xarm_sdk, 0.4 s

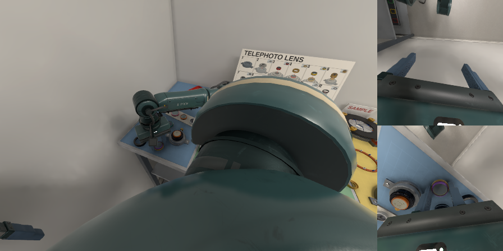R 334 -250 872, 0 0 -100, 49 87 0, 39. L 347 152 958, 1 1 -100, 0 100 1, 110. Base. Head -58 47. Camera 72 -67 1304, 36 -58 -73, -85 -53 0
right.set_servo_cartesian([334.0, -249.7, 871.7, -179.8, -0.1, 151.0])
right.set_gripper_position(304)
left.set_servo_cartesian([347.2, 152.3, 958.4, 179.4, 0.3, 179.9])
left.set_gripper_position(850)
base.move(0.0, 0.0, 0.0)
head.move(-57.8, 47.1)

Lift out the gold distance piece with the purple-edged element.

right.set_servo_cartesian([334.3, -250.3, 865.5, -179.8, 0.0, 150.9])
right.set_gripper_position(0)
left.set_servo_cartesian([347.1, 152.4, 958.3, 179.4, 0.3, 180.0])
